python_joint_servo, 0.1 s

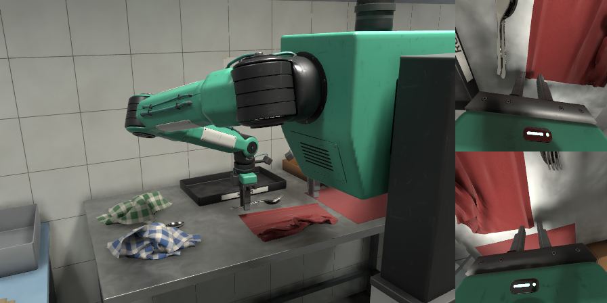R joints 75 50 -108 112 69 -67 -10, 475 -238 46, -1 0 -100, 98 -21 -1, 26. L joints 78 18 -110 94 76 -68 -21, 521 20 42, 0 0 -100, -98 21 0, 26. Torso joints 781. Base. Camera -508 642 567, 85 -46 -27, -48 -87 -3
right.servo_j([1.311, 0.874, -1.886, 1.957, 1.205, -1.172, -0.181])
right.gripper.move(0.026)
left.servo_j([1.360, 0.313, -1.913, 1.645, 1.320, -1.184, -0.367])
left.gripper.move(0.026)
torso.move(0.781)
base.move(0.000, 0.000, 0.000)

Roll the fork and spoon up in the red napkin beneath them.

right.servo_j([1.299, 0.868, -1.888, 1.948, 1.195, -1.164, -0.178])
left.servo_j([1.351, 0.311, -1.915, 1.636, 1.314, -1.179, -0.362])
